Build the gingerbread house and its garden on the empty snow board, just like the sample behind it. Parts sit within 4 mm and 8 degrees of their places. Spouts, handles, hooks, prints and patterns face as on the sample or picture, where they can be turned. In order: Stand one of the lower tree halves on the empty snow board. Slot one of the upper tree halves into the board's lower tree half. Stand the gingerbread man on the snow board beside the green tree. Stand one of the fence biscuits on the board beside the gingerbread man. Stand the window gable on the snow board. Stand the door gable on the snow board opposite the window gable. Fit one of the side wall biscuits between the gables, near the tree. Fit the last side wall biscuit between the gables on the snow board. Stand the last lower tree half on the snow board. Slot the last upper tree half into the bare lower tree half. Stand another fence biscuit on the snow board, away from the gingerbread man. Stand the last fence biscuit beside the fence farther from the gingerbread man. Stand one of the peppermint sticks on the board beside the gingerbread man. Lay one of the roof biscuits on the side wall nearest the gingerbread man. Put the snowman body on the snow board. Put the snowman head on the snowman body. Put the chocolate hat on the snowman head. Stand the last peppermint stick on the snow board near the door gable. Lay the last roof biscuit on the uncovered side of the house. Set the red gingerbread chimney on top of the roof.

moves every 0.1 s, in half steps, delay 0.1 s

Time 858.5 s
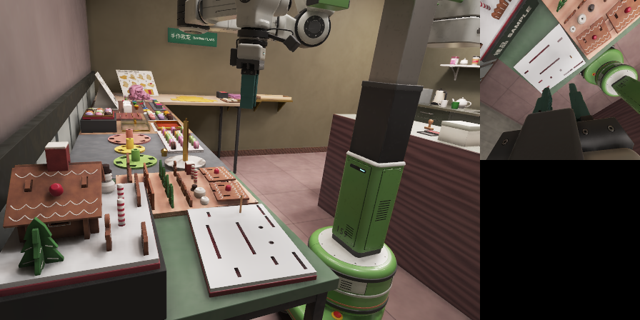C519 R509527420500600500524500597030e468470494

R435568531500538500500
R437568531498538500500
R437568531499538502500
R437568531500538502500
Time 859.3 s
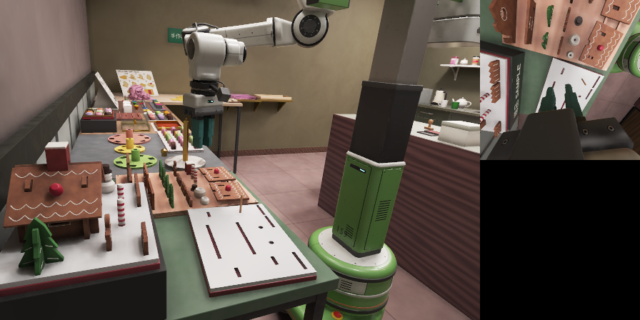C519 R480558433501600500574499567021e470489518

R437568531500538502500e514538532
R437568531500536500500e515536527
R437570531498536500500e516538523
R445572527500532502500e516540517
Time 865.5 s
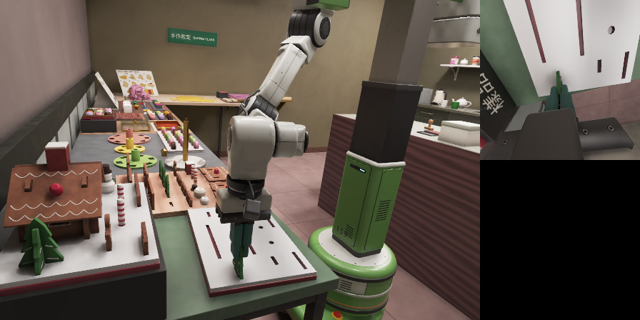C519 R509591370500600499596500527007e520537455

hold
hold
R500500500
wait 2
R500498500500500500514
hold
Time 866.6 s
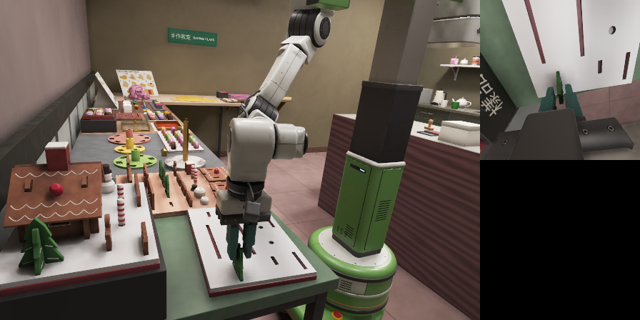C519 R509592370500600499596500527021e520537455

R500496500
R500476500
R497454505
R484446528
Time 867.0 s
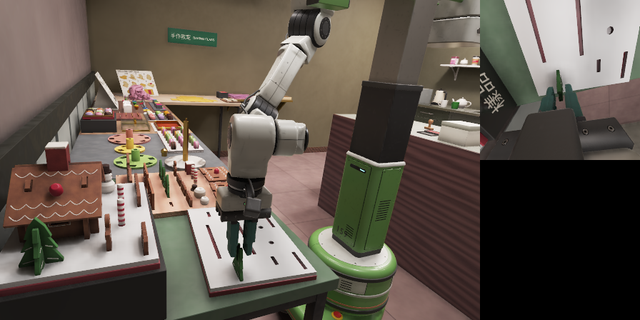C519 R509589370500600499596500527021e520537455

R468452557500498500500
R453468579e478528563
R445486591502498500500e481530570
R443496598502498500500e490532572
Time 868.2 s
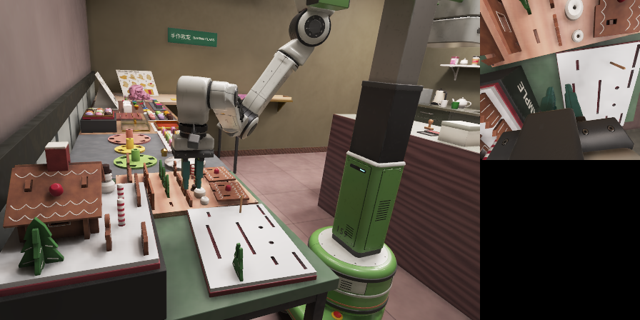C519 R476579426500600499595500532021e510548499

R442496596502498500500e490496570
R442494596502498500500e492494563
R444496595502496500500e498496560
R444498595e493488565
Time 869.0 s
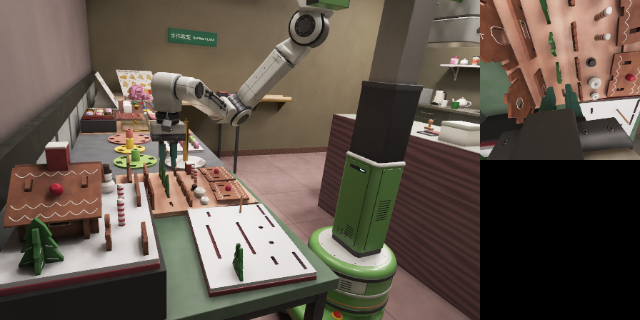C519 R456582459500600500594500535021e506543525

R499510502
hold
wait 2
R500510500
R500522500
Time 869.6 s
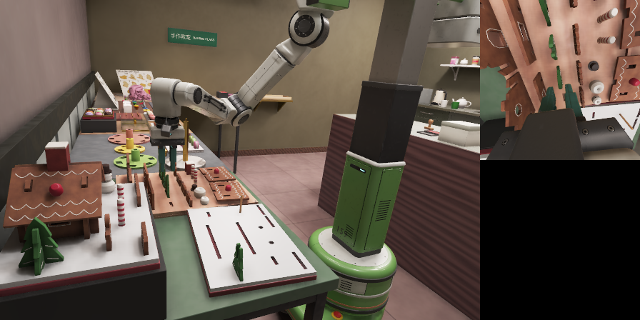C519 R455583460500600500594500535021e506544526

R500530500
R500526502
R500516500
R500506500
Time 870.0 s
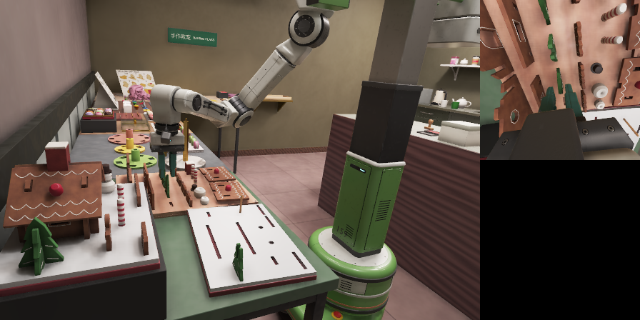C519 R455589460500600500594500535021e508545525

hold
R502500500500500500487
hold
R500498500
hold
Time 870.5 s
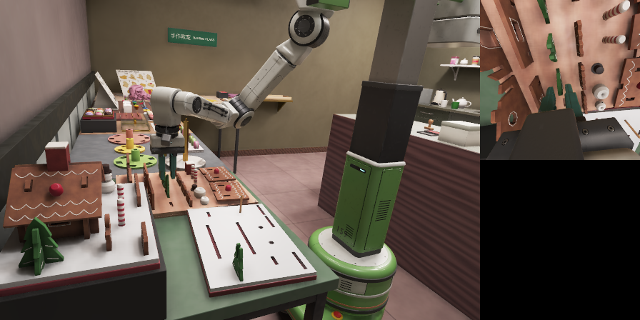C519 R456589459500600500594500535021e509545525

hold
hold
hold
hold
R502478500500498500500
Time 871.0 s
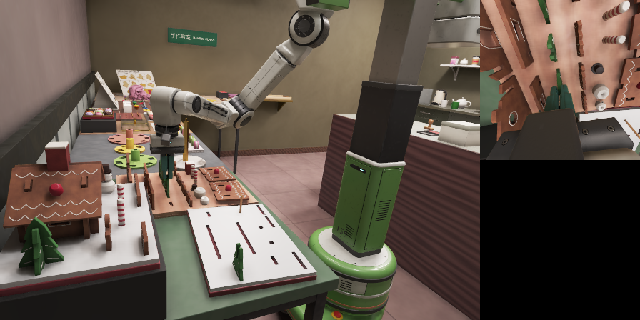C519 R455589459500600500594500535007e508545525

R505456495500496500500e482486502
R517448469500486500500e464472502
R532456443500474500500e443454503
R544468426500464500500e437448494
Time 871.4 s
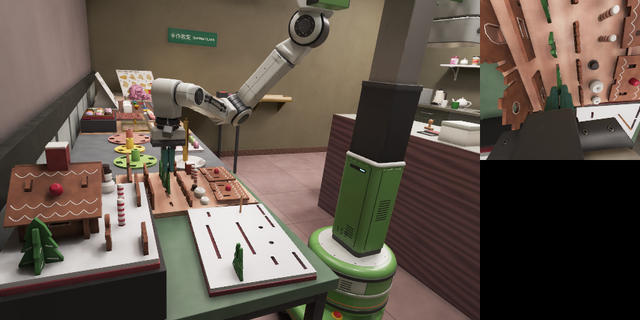C519 R457582457500600500592500539007e505542525

R548476423500462500500e436444482
R549482421500462500500e449456465
R547482421500462500500e464470451
R547482421500462498500e463466447
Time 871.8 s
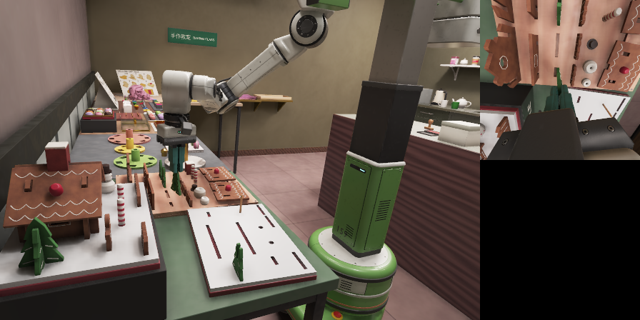C519 R466577441499600500579500562007e492532522

R547482421500464498500e458456444
R547482421500464498500e465462438
R547482421498462500500e478472431
R547482421498462500500e488478429
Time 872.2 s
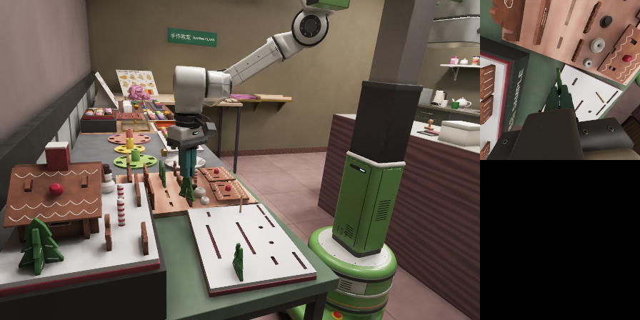C519 R476573425500600501559499580007e485524509

R547482421500462500500e491476424
R547484421500462500500e494476421
R547482421498462500500e498476422
R548482423500462498500e502474421
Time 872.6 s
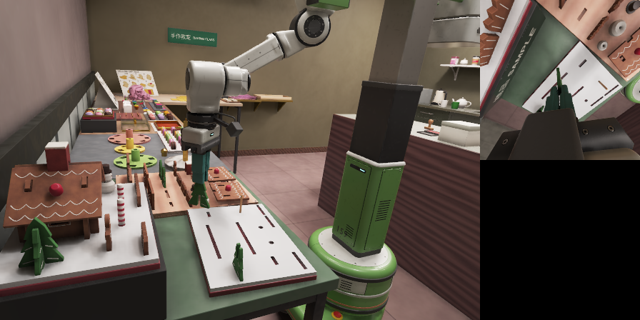C519 R486570408500600501535499594007e482519493

R547482421500462498500e506470421
R547482421500464500500e510470420
R547482421498464500500e514470421
R547482421498462500500e521470421
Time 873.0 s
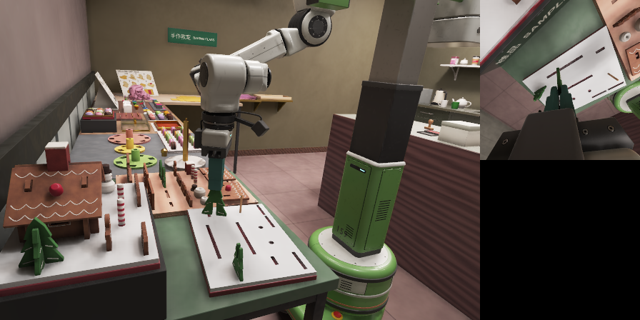C519 R498566389500600501505499600007e485511472

R546482424500462500500e527470422
R545492428500466500500e530474427
R539508438498470500500e531484439
R524526462498482500500e524500464
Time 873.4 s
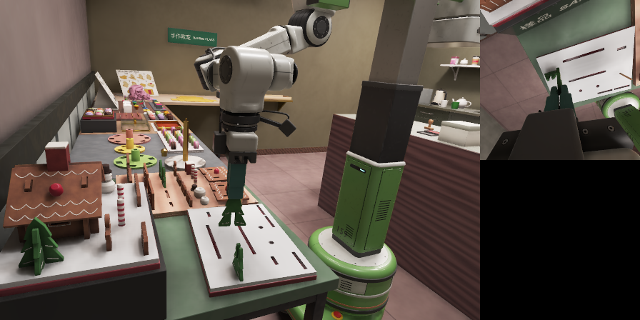C519 R506563375500600501481499598007e489507459

R509538486500492500500
R500530498
hold
hold
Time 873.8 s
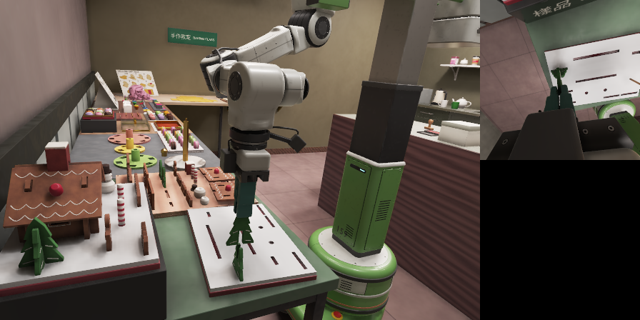C519 R509570370500600501473499596007e493508454

hold
R502500500
R502506500
R502510500498500500500
R500510500
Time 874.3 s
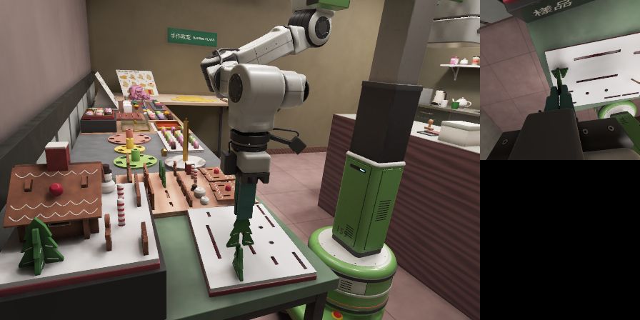C519 R509571370500600500473500596007e493509455

R500510500
R500510502
R502512501
R500512500
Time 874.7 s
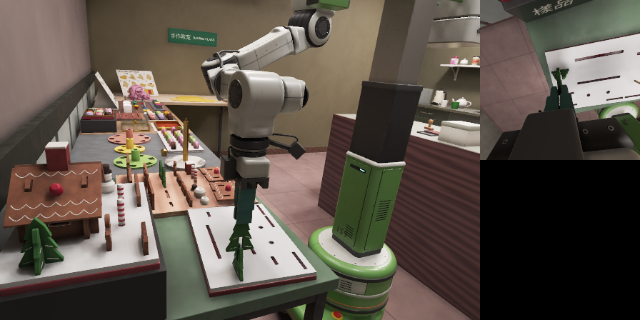C519 R509572370500600500473500596007e494510455

R500512500
R500510500
R500510500
R500510500
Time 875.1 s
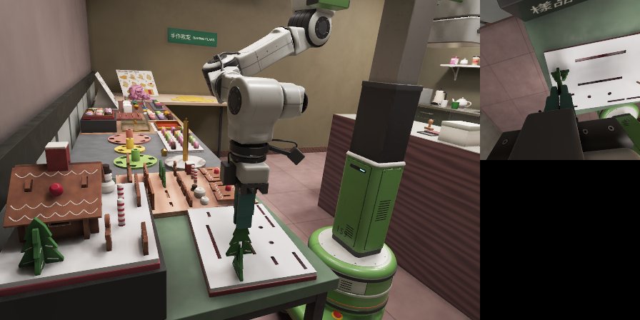C519 R509575370500600500473500596007e495511455

R500510500
R500510500
R500510500
R500510502
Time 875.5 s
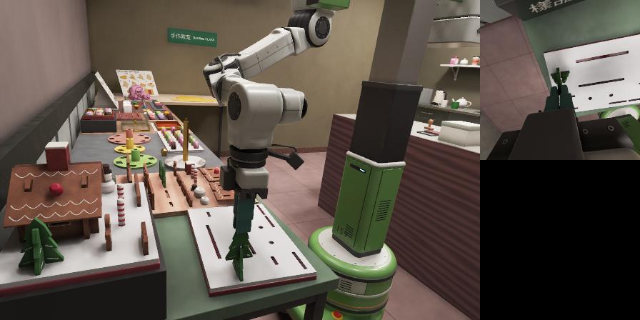C519 R509577370500600500473500596007e495512455

R500510502
R500512500
R500512500
R500510500
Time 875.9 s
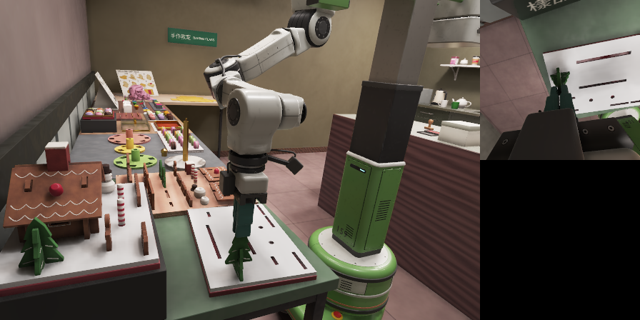C519 R509580370500600500473500596007e496513455

R500510500e500498498
R500510500
R500510500
R500510502
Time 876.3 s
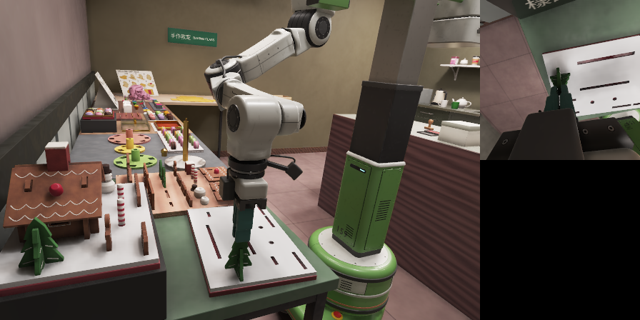C519 R509582370500600500473500596007e496513455

R500510500
R500510500
R500510500
hold
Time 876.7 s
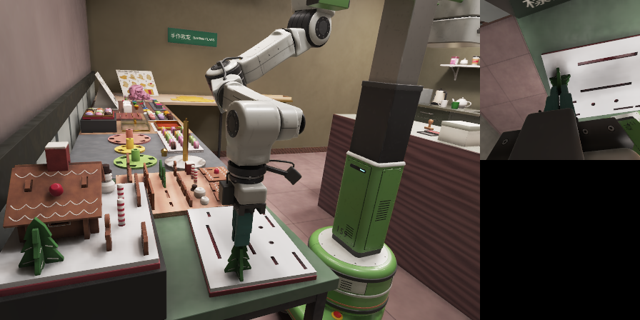C519 R509585370500600500473500596007e497514455

R500502500
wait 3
R502500500500500500514
hold
hold
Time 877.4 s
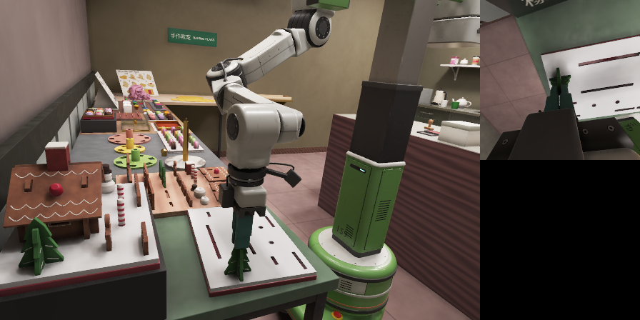C519 R509586370500600500473500596007e497515455

hold
hold
hold
R499486502
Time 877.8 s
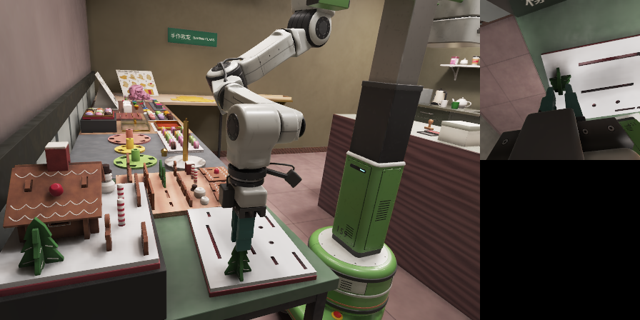C519 R509586370500600500473500596021e497515454

R497464505500502500500
R489456525500508500500
R475466561500520500500e460502559
R463482589500528498500e455516587
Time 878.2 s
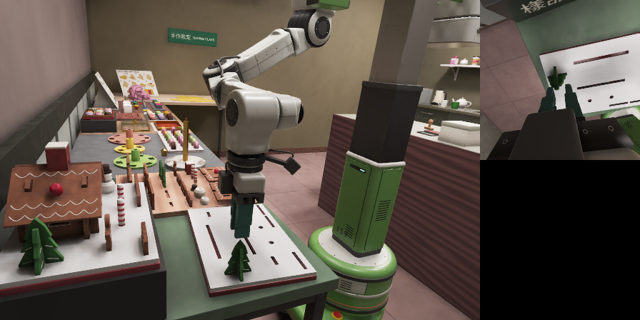C519 R508579374500600500477500597021e495514457

R458494600501532498500e462526599
R458502602502534500500e472530601
R458502602502534500500e479528603
R459502604500534500500e485526604
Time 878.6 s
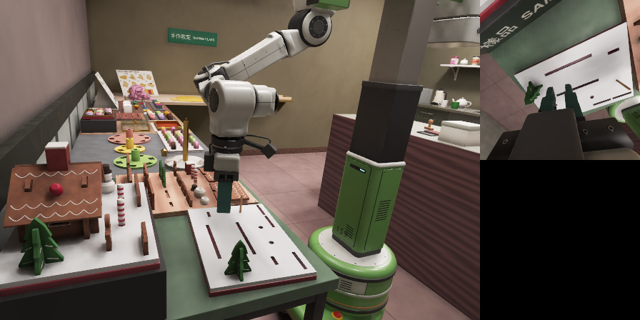C519 R498578397500600499503501600021e486520482

R457502605500534500500e494526604
R458502602502534500500e499522603
R456502603502534500500e505520600
R458502602502532500500e511518600
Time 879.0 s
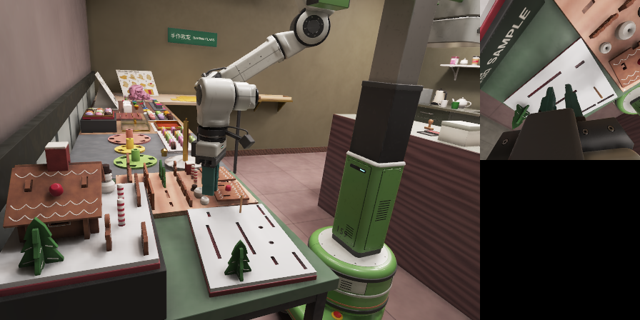C519 R489578419500600499528501596021e485525505

R456500603502532500500e517514599
R458500602502534500500e522510595
R458502602502534500500e526510593
R458502602500534502500e531508589
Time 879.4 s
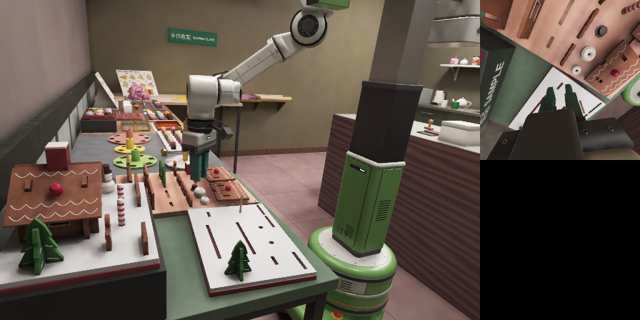C519 R480579440501600500550500587021e490527525

R456502603500534502500e535504586
R456500603502532500500e536500582
R456502601502532500500e538500575
R458500600500534500500e539498571
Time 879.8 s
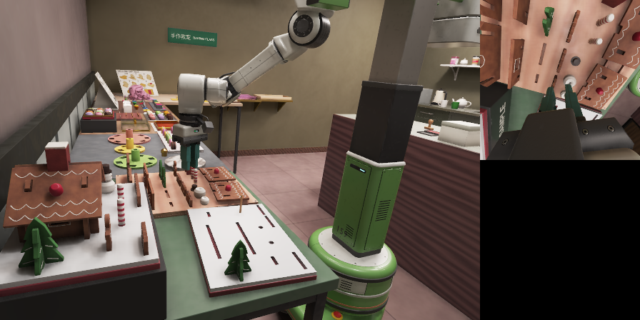C519 R472579459500600500567500574021e495528539

R458500602500534500500e541496569
R456502603502534500500e541494562
R456502603502534500500e541494554
R458502602500532500500e540494550
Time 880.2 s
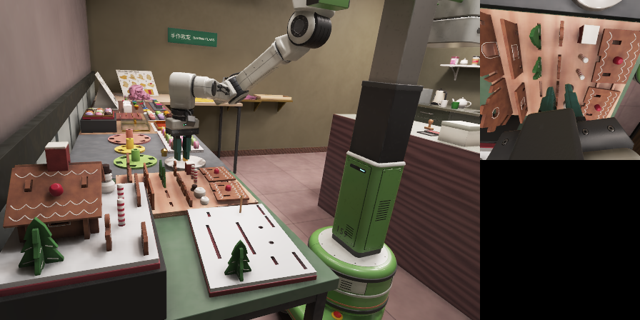C519 R462580480500600500583500555021e504527553

R458504602500532500500e537494545
R466516582500526500500e530498530
R478534548500516500500
R492536520
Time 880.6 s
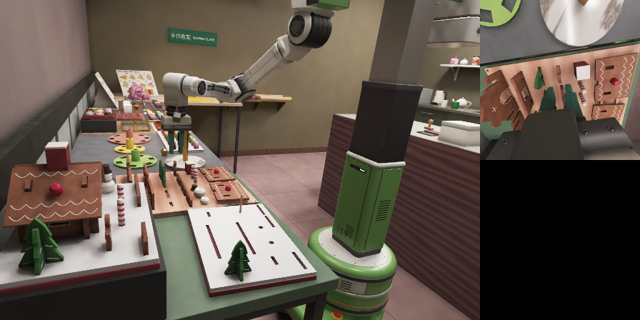C519 R455582499500600499593500537021e512526562

R499520506502502501500
hold
R500498498500500500500
hold
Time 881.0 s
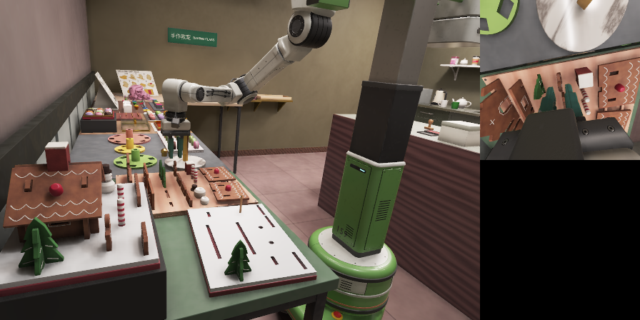C519 R454586501500600500594500535021e514528562

hold
R500518500
R500536500
R501546498
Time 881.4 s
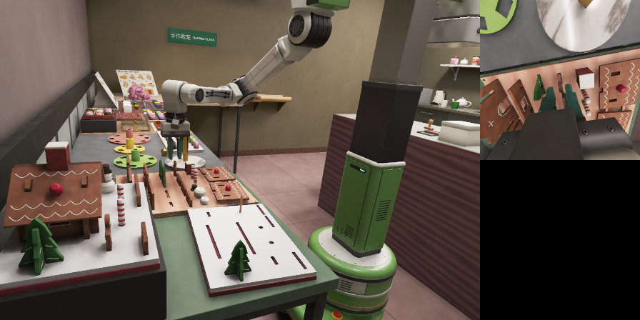C519 R454589500500600500594500535021e514529561

R500542498e504510493
R500526500
hold
hold
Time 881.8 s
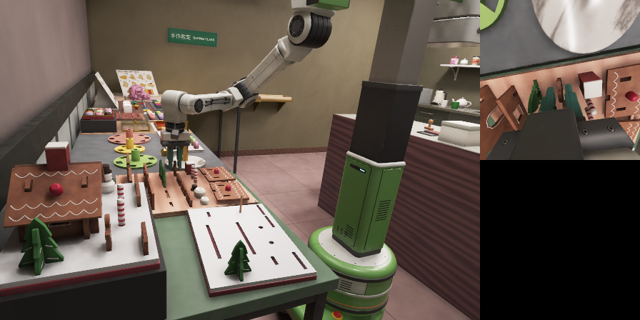C519 R454595500500600500594500535021e515531560

R500498500500500500487
hold
hold
hold
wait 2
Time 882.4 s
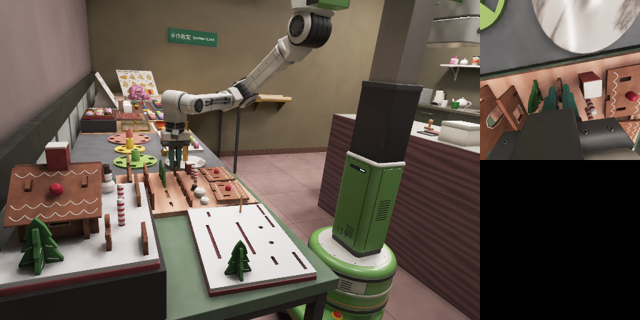C519 R454595500500600500594500535009e515531560

hold
hold
R500476500
R503450493
R512434471
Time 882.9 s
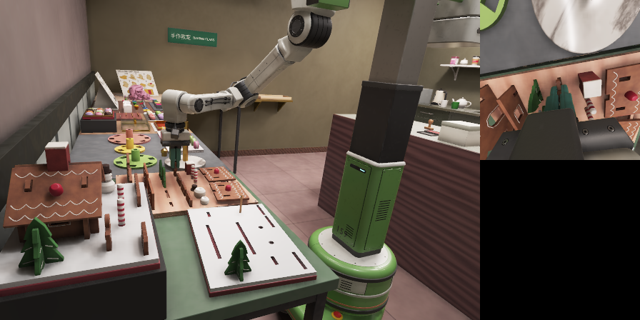C519 R454594500500600500594500535007e515530561

R523436441e474492486
R534458416e468502467
R540484400e468516450
R545500393e471524439
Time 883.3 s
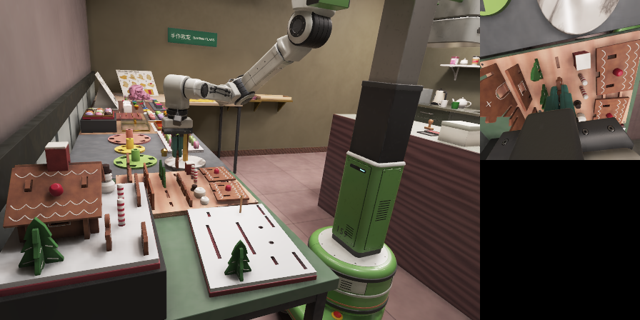C519 R458582489500600500594500535007e510529558

R543500393500498500500e472522433
R543500393e473520428
R543500393e474520424
R545500395e476518422
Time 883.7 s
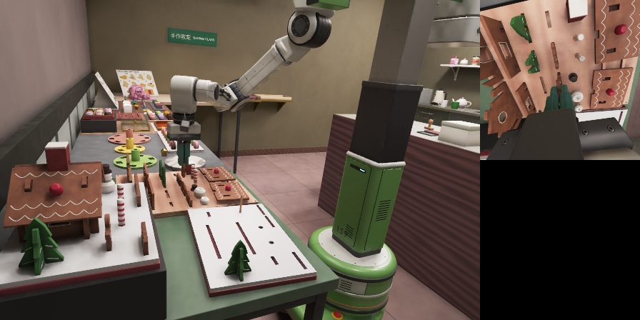C519 R468582464500600500593500536007e502535540

R548500396e479516421
R552502397e483514418
R553502399e487512417
R557502400e491512416
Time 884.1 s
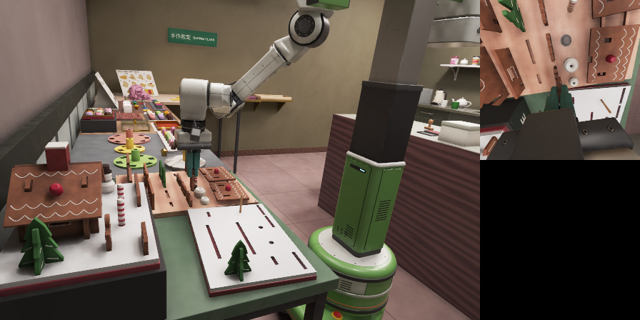C519 R477582445500600500593500536007e499537527

R560502404498502500500e495510415
R564504405498504500500e499506416
R566504406e514514412
R569504410500502500500e546534405
